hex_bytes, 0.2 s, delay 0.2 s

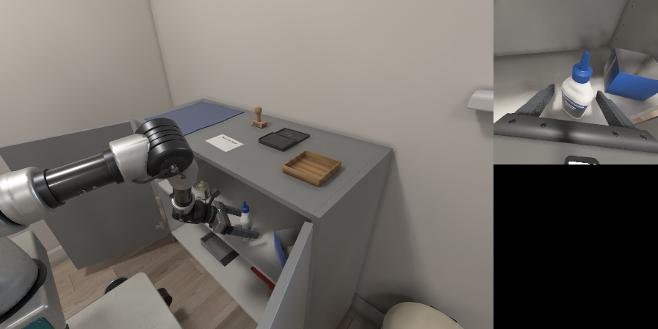R -34 672 681, 77 58 26, 31 0 -95, 104. Camera 730, -4 51 86, 100 7 0

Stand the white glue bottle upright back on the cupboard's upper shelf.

7BF7FF6948008008002F5
